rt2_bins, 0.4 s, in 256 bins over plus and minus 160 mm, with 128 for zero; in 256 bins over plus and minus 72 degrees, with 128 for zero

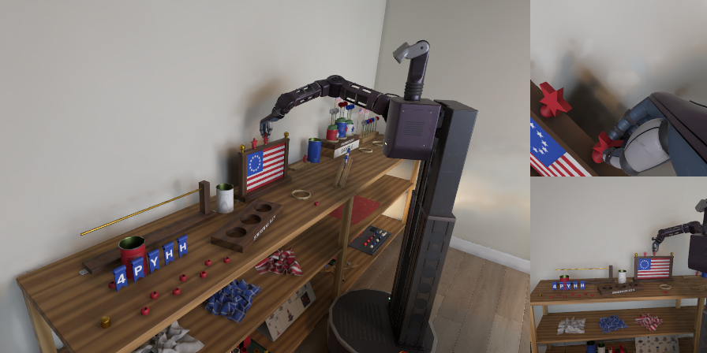R 648 -176 281, 2 4 -100, 92 -39 1, 6, tips 13 29 105, 18 48 105, 3 47 105, -10 45 103, -23 44 92. Base. Camera 391 1397 701, 15 -92 -37, -98 -17 3

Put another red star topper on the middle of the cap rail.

0 128 129 124 127 127 127 255 128 130 127 128 127 128 128 128 128 128 128 128 128 128 128 128 128 128
